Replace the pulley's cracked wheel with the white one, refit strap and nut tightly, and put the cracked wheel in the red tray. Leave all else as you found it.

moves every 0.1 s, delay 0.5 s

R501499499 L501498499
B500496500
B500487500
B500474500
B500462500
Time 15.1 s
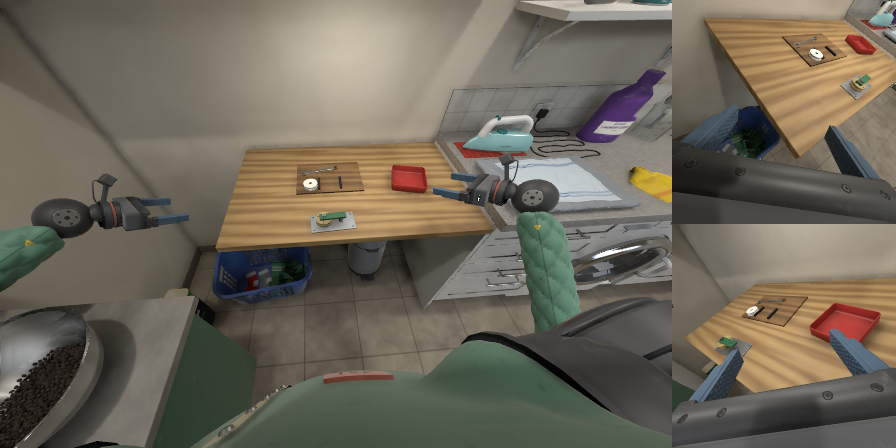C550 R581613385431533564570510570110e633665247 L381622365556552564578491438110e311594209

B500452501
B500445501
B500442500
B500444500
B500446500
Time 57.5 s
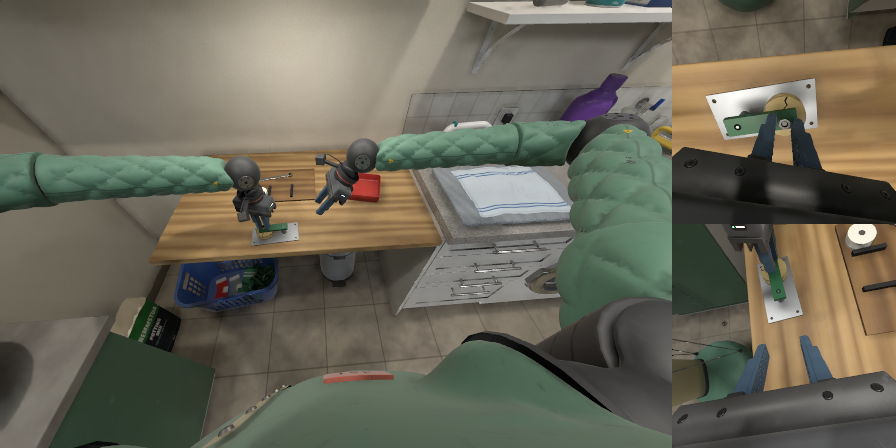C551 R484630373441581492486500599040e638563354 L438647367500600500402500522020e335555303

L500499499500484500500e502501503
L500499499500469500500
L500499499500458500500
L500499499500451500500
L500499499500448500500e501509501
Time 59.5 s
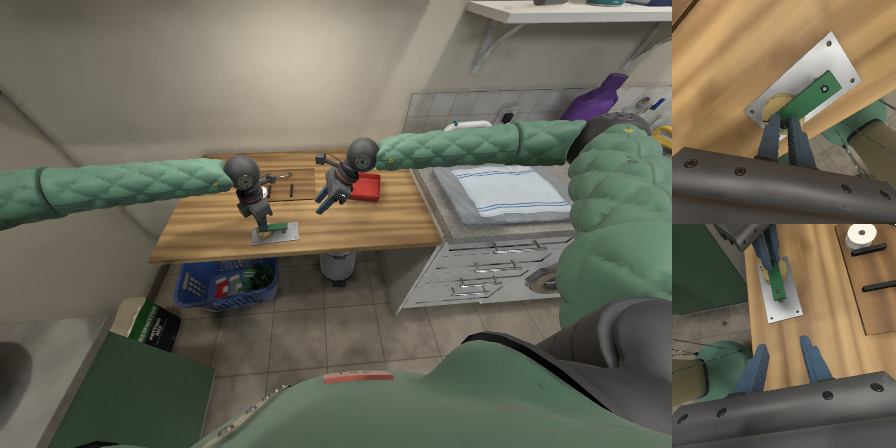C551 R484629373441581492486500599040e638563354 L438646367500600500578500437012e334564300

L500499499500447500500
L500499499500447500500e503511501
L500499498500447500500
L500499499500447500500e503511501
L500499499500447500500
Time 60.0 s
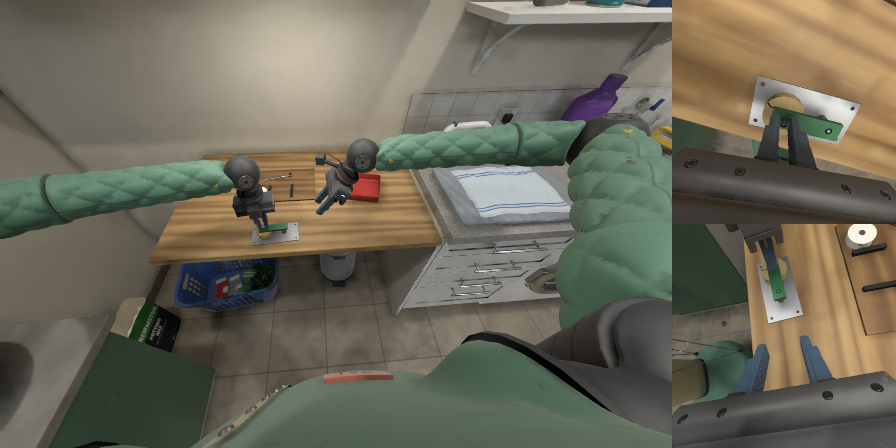C551 R484630373441581492486500599040e638563354 L438647367500600500595500530012e334568299

L500499499500448500500e502511500
L500499499500458500500
L500499499500470500500
L500499499500484500500
hold
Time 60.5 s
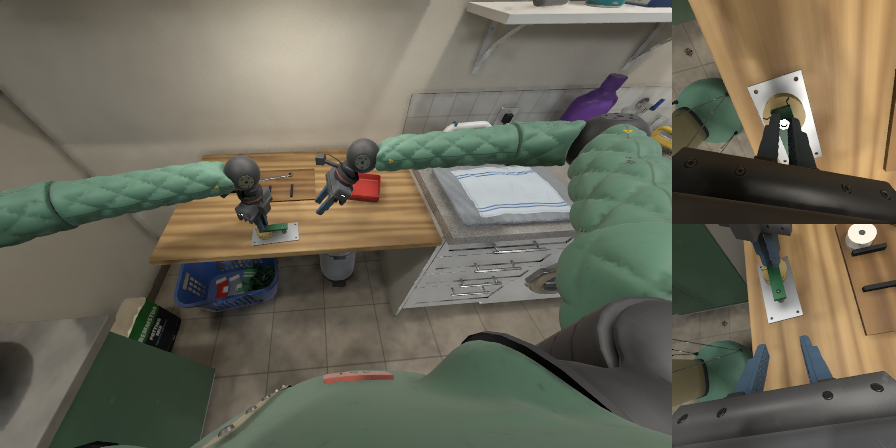C551 R484630373441581492486500599040e638563354 L438647367500600500526500596012e334573298

hold
L500499499500500500510
L500499499500500500508
hold
hold
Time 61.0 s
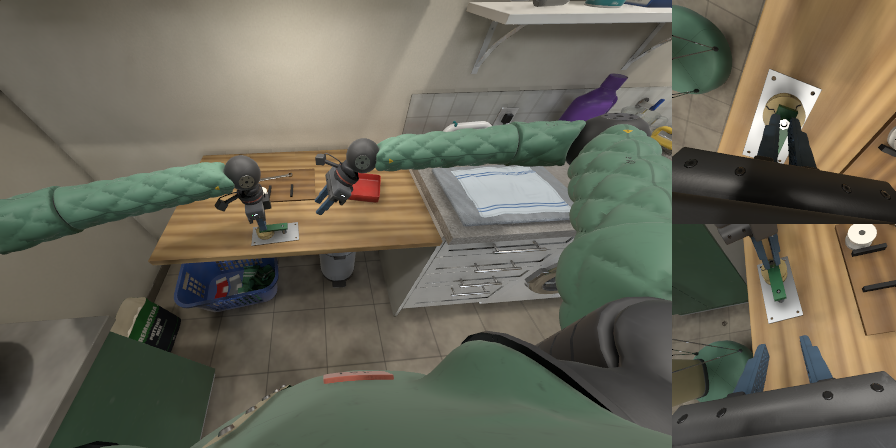C551 R484630373441581492486500599040e638563354 L438647367500600500470500596012e334577297

L499499498500503500500
L499498498500516499500e502497503
L500498499500530499500
L500498499500542500500
L500499499500549500500e503492506
L499499499501553500500
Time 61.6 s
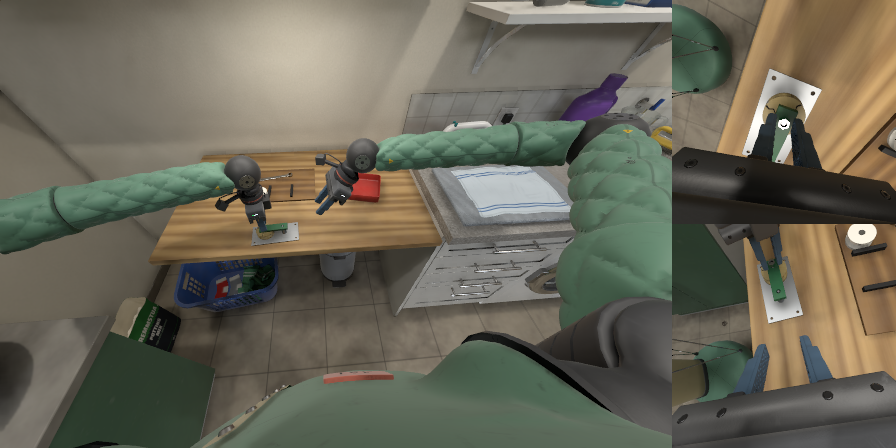C551 R484630373441581492486500599040e638563354 L438647367500600500470500595020e334577297

L499499499501553500500
L500499498500553500500e503494505
L500499499500553500500
L500498499500553500500e502491505
L500499499500552500500
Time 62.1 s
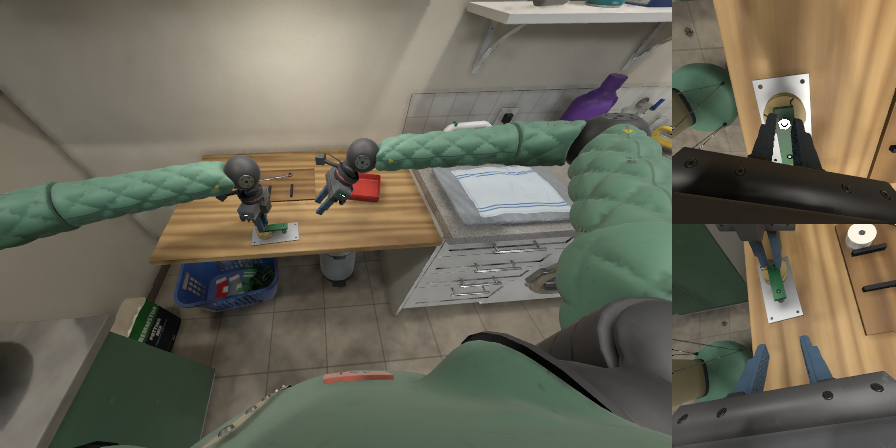C551 R484630373441581492486500599040e638563354 L438647367500600499529501596020e334573298

L500498499500554500500
L499499499500553499500e503495504
L499499499500552499500
L500499499500553500500e504493506
L500499499500553500500
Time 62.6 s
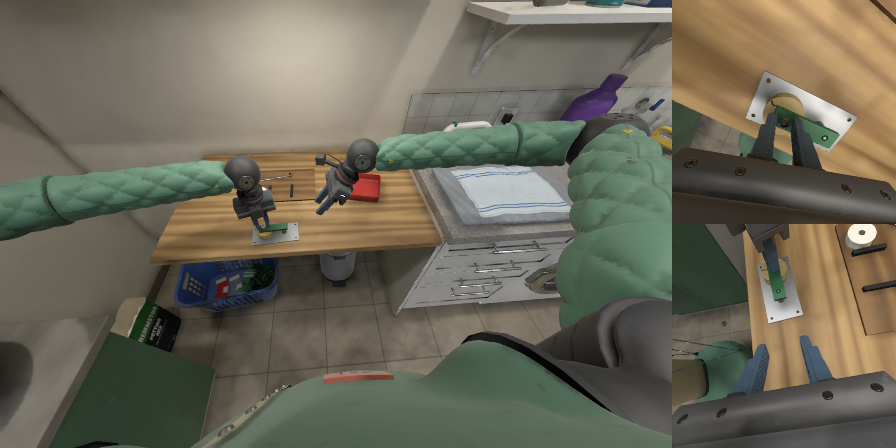C551 R484630373441581492486500599040e638563354 L438647367500600500596500529020e334569299

L500498499500553500500
L500499498500553499500e504494505
L500499498500552499500
L499498499501553500500
L499499499501553500500e504495505
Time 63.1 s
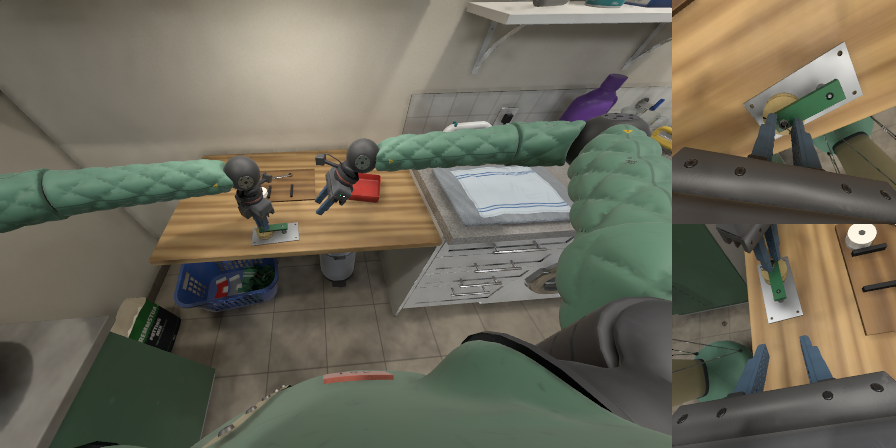C551 R484630373441581492486500599040e638563354 L438647367500600500582500443020e334564300

L499499499500552500500
L500499499500553500500
L500498499500554500500e504496505
L499499499500553500500
L499499499500553500500
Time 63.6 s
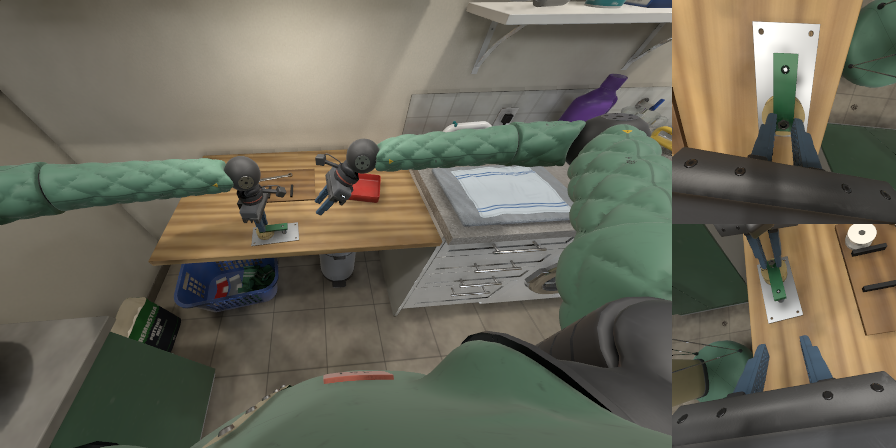C551 R484630373441581492486500599040e638563354 L438647367500600500497500400020e334561301

L500498499500551500500e504495505
L500498499500542500500
L499499499500530500500
L499500498500516500500
hold
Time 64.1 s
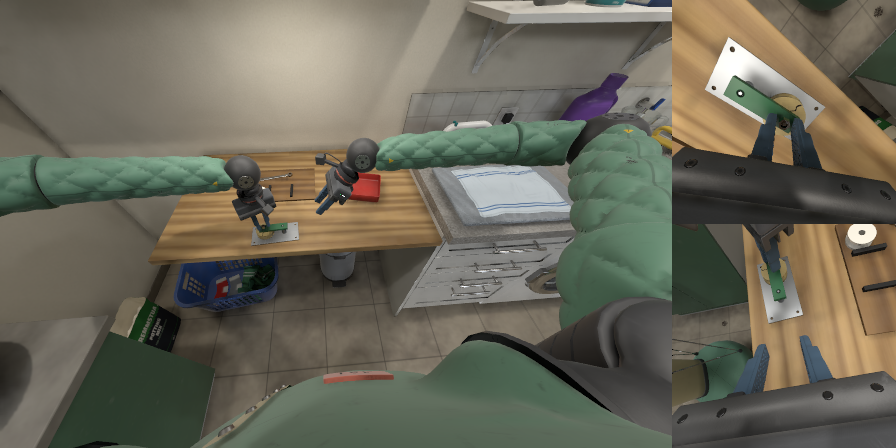C551 R484629373441581492486500599040e638563354 L438647367500600500410500456020e335556302

hold
L500499499500500500480
hold
hold
hold
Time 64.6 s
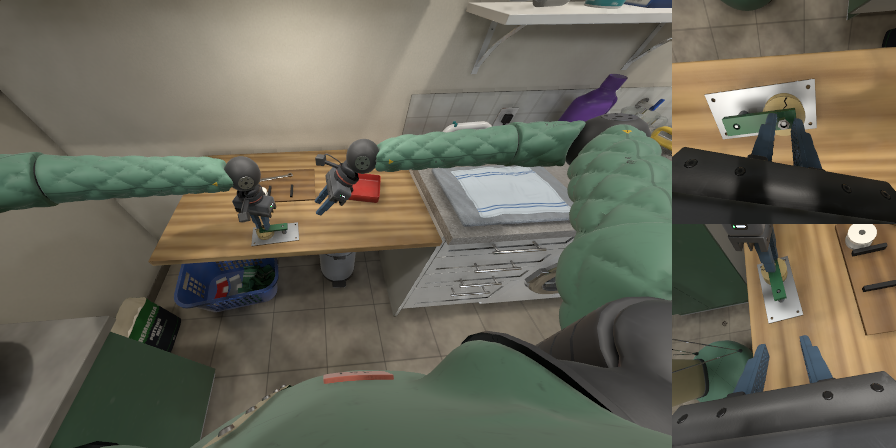C551 R484630373441581492486500599040e638563354 L438648367500600500402500521020e335555303

L500499498500497500500
L500499498500484500500
L499499498500470500500e503504503
L499499499500459500500
L500499499500452500500
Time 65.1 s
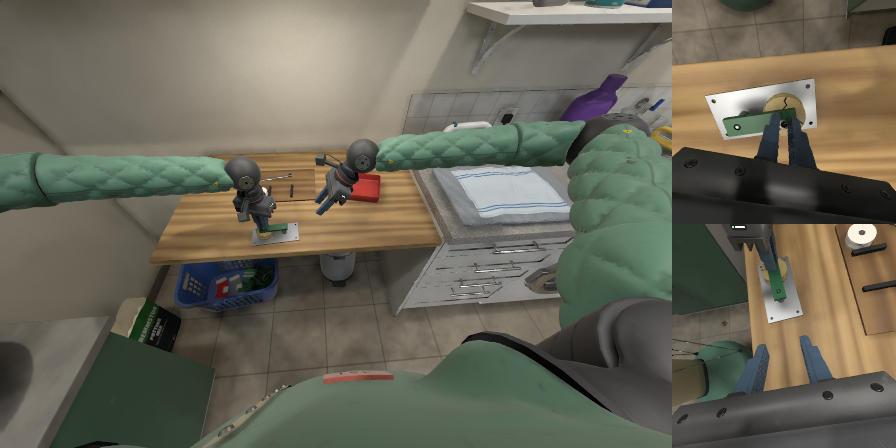C551 R484630373441581492486500599040e638563354 L438647367500600500403500522012e335555303

L500498499500449500500
L500498499500446500500e501509501
L499498499500447500500
L499498499501448500500e500506500
L500498499501448500500
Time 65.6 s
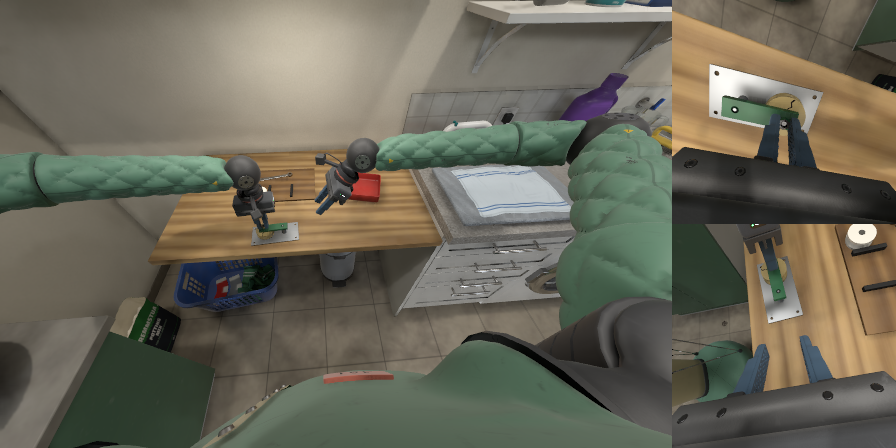C551 R484629373441581492486500599040e638563354 L438647367500600500403500474012e335555303

L500498499500448500500
L500498499500448500500
L500498499500447500500e501507501
L500498499500448500500
L500498499500448500500
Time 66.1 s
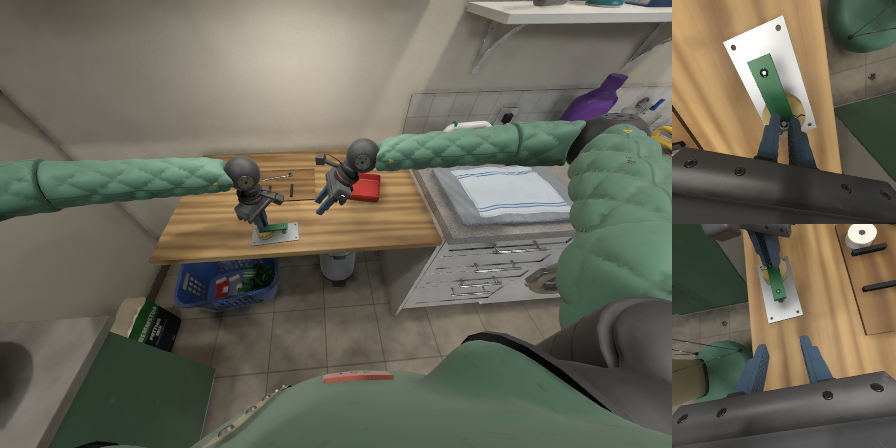C551 R484630373441581492486500599040e638563354 L438647367500600500469500405012e335559302

L500498499500448500500
L500498499500447500500e502510501
L499498498500448500500
L499498498500448500500
L500498499500448500500e503508502
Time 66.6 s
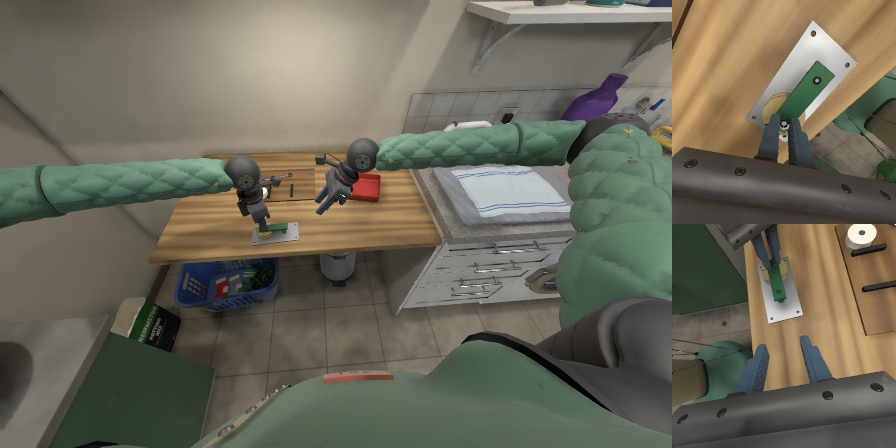C551 R484630373441581492486500599040e638563354 L438647367500600500561500421012e334562301

L500498499500447500500
L500498499500448500500
L500498499500447500500e503512501
L500498499500447500500
L500498499500447500500e502508501
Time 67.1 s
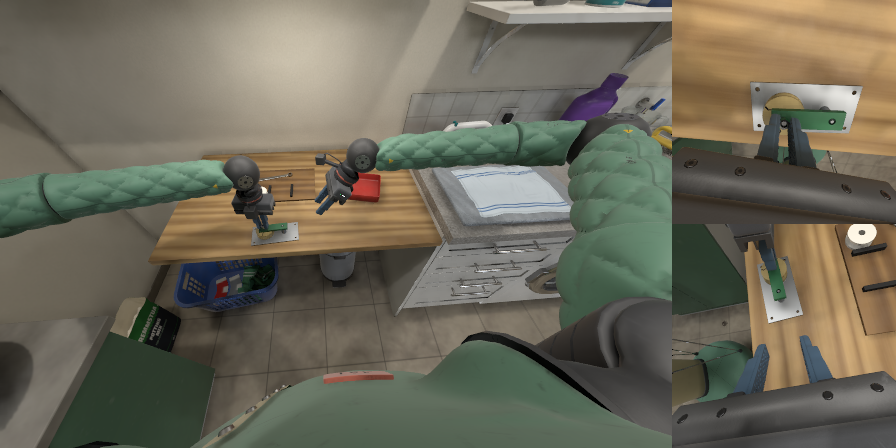C551 R484630373441581492486500599040e638563354 L438647367500600500600500507012e333568299

L500498498499448500500
L500498498499449500500
L499499499500459500500
L499499499500470500500
L500499499500484500500
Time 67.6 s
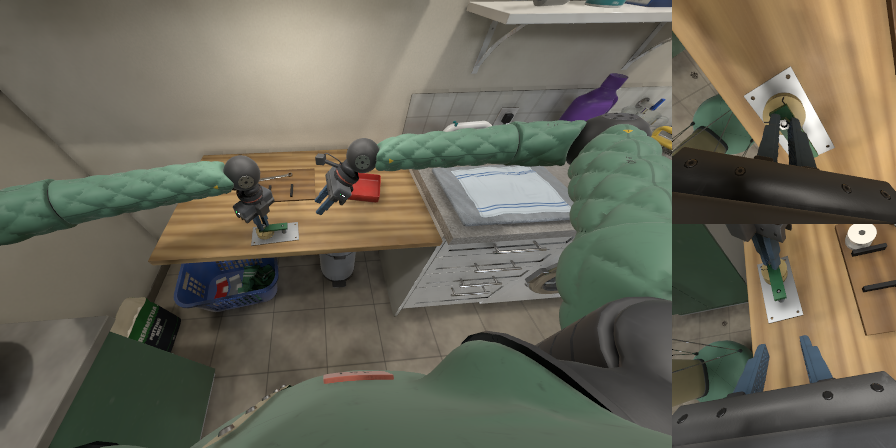C551 R484630373441581492486500599040e638563354 L438647367500600500550500587012e333572298

hold
hold
hold
hold
L499493498e501495503
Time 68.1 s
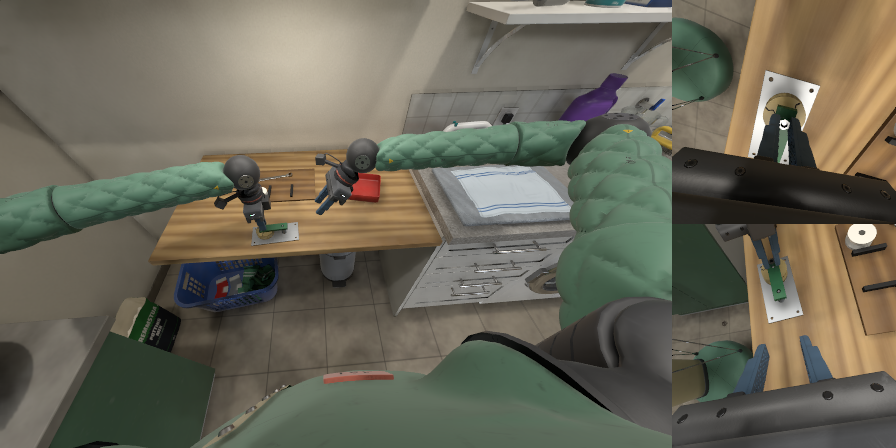C551 R484630373441581492486500599040e638563354 L438647367500600500477500597012e333576297

L499485499
L496474501502501500500
R498499499 L492468503504502499500
R490500497 L482476507509503497500
R479502496 L473489513513505495500
R465505495 L466497515516506494500
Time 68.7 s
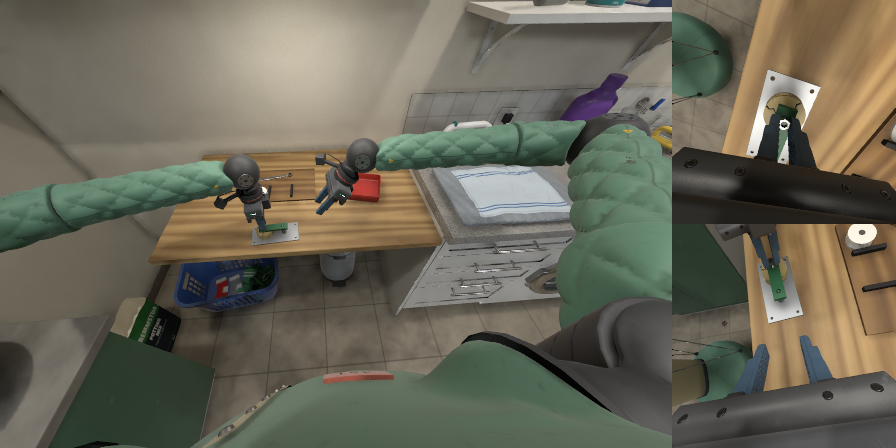C551 R484630373441581492486500599040e638563354 L438645367500600500475500597012e333576297

R456507494500499500500e457509526 L466498516517506494500
R452508493e452507527 L468496516516505495500
R452509493 L470496515516505495500e483502466
R455511492500500500500 L471496514516506495500e485501467
R459513493 L473494514515505495500
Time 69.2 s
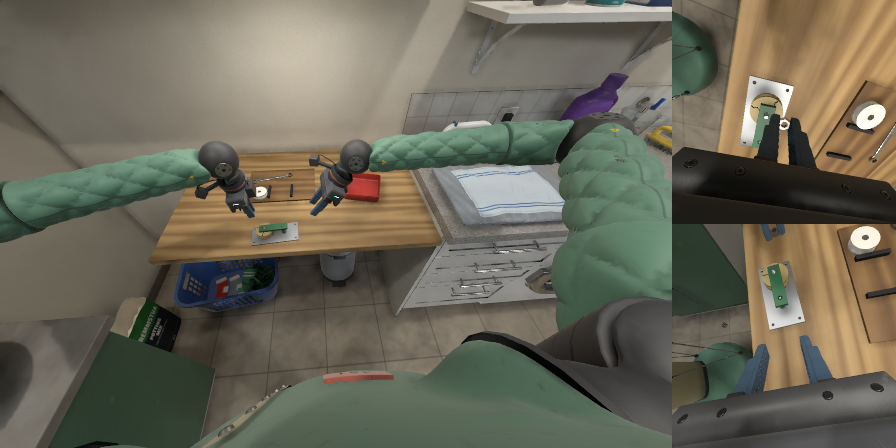C551 R479630373441581492486500599040e634564357 L430635371504599512480489597012e326571289

R469513494 L479495511512504496500
R480510496 L486497507508503498500
R491505498 L494497503504501499500
hold
L502499499501500500500
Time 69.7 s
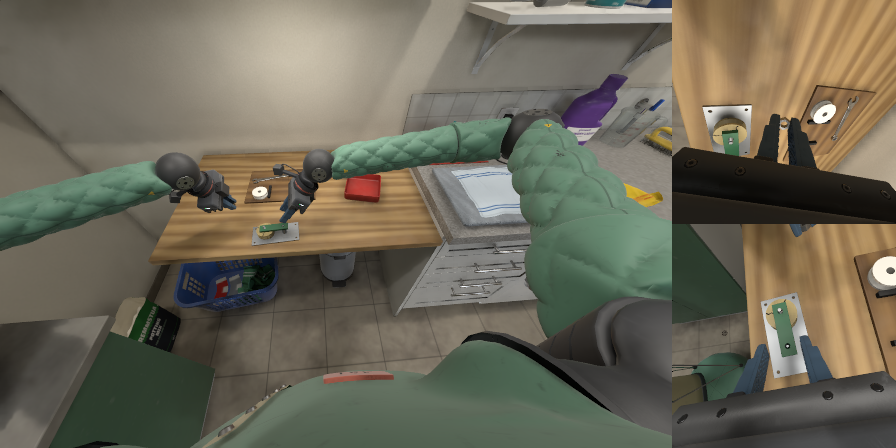C551 R453637369442581491485500599040e611567369 L413634380518589541488460591012e317571268

hold
hold
hold
hold
R502499499 L502499500
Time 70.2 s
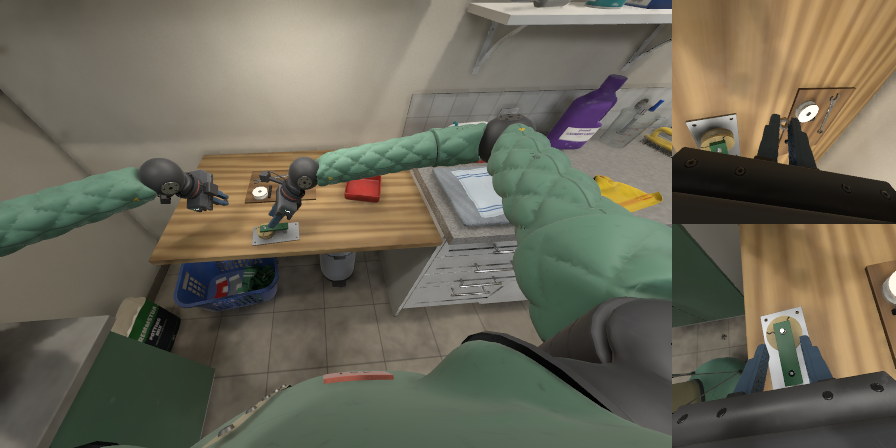C551 R445641368442581491485500599040e602572373 L407633383522584550490451587012e314572260

R504498499 L503499500
hold
L502498499
hold
hold
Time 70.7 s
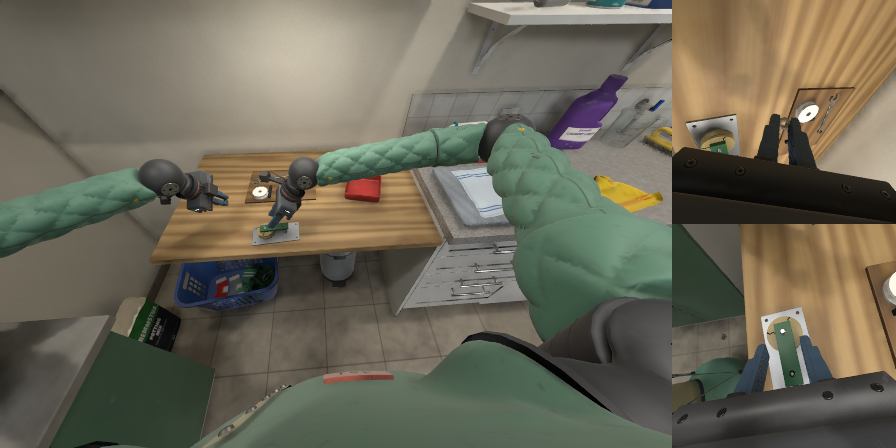C551 R445641368442581491485500599040e601572373 L407633383522584550490451587012e314572260

R498508499500499500500
R496516499500497500500
R498518499
R500514499
R502508499
hold
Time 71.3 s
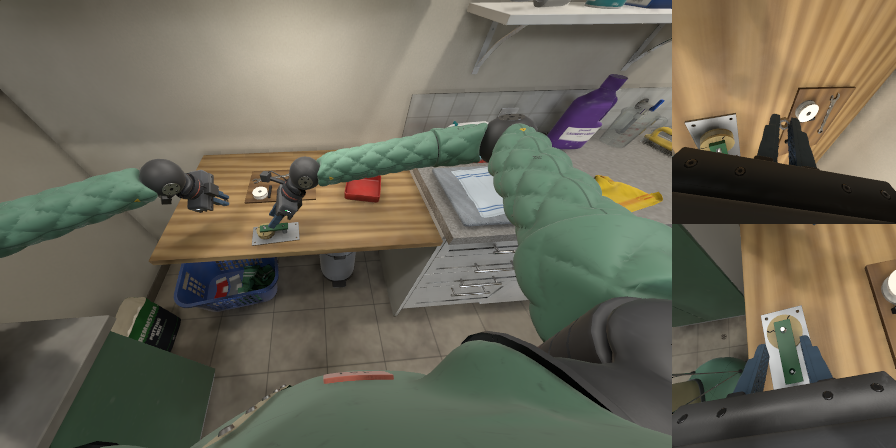C551 R446641368442581491485500599040e602571373 L407633383522584550490451587012e314572260

hold
R501498499500500500460
hold
hold
hold
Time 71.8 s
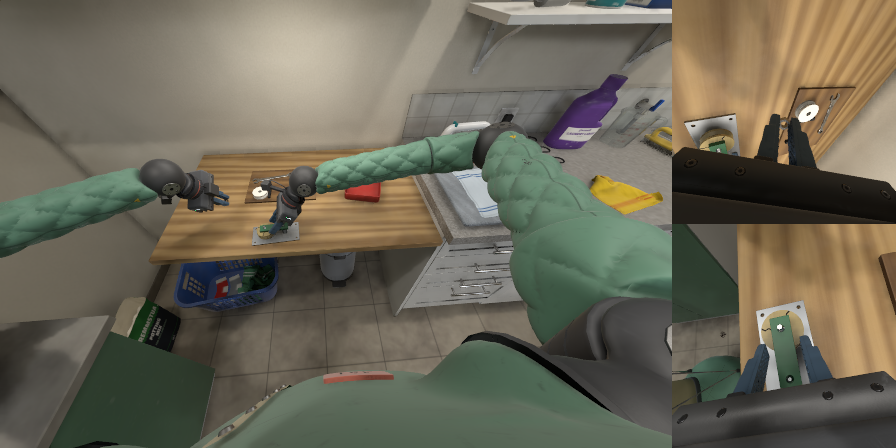C551 R445649368442581490483500598040e600576372 L407633383522584550490451587012e314572260

hold
hold
hold
hold
R501487499e497494502
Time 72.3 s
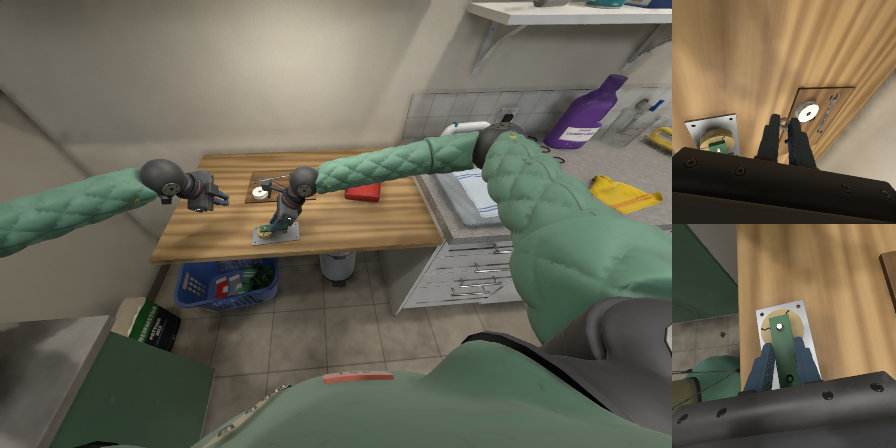C551 R445649368442581490483500598025e600576373 L407633383522584550490451587012e314572260

R501476501e498487503
R500475507
R498480517
R496491530
R495502539
R495516537
R497526528e485516502
R499529514
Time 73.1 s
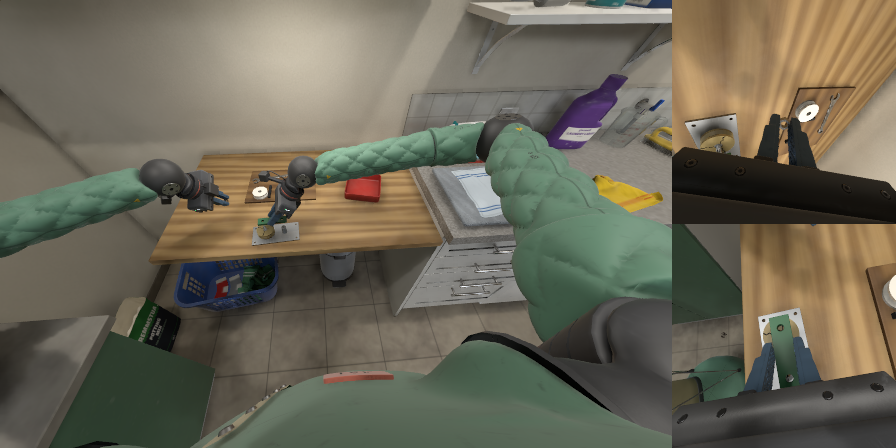C550 R444641371442581490483500598025e600571373 L407633383522584550490451587012e314572260

R501527504
R501521499
R501514498
R501507499
R501502499500501500500
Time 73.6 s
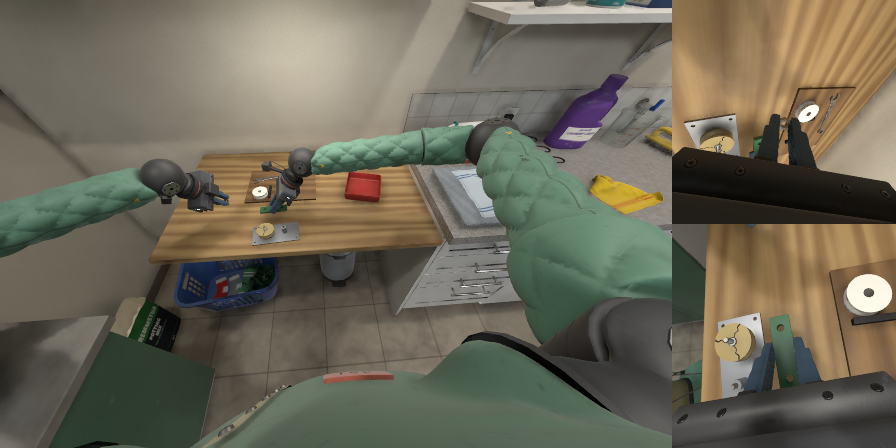C551 R441648388442581489483501598025e596574374 L407633383522584550490451587012e314572260

hold
hold
R501498499500500500515
hold
hold
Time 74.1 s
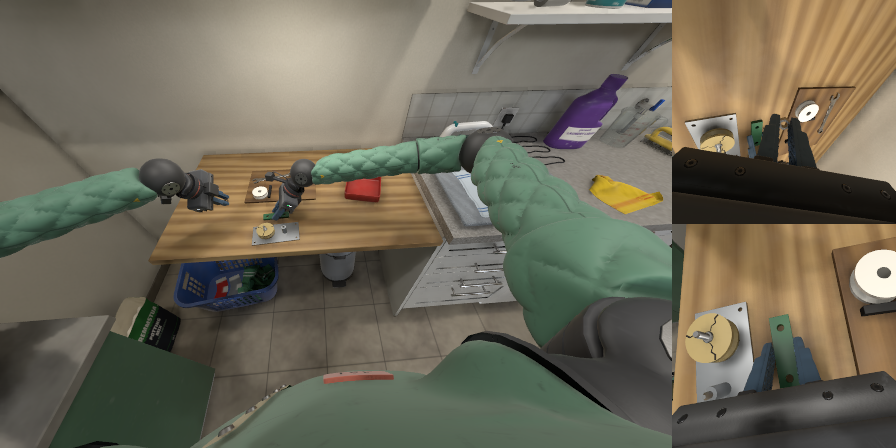C551 R441657388442581490483500599025e594580373 L407633383522584550490451587012e314572260

R501499499
R501497499
R501487499
R501474499500500500538
R501463496500501500500
R501460492500504500500e501480503
